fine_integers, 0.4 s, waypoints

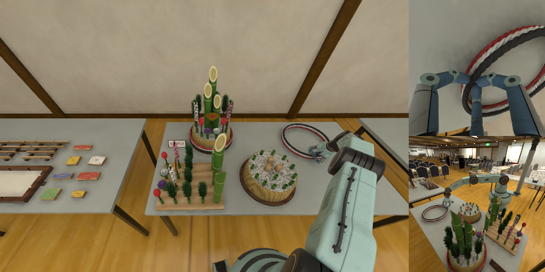R 500 -569 35, 34 -9 -94, 90 -24 35, 9, tips 0 -22 133, 7 4 134, -7 4 133. Base. Camera 48 198 817, 67 -11 -73, -16 -99 0
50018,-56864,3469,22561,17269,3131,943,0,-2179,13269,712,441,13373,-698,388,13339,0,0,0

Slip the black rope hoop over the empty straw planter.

50025,-56863,3405,22563,17270,3133,777,0,-60,11893,-1556,-897,10811,1584,-886,10827,0,2,0
